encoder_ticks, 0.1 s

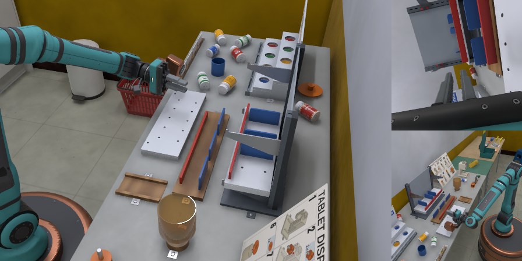R joints -71 2 121 -94 76 32, 466 498 134, 99 -10 -7, -7 -1 -100, 16. Base. Camera 890 -531 868, -26 72 -64, 93 36 2
1245,2069,3426,979,2917,2413,16,0,0,2048

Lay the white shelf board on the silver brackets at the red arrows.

1190,2007,3514,981,2896,2445,16,0,0,2048
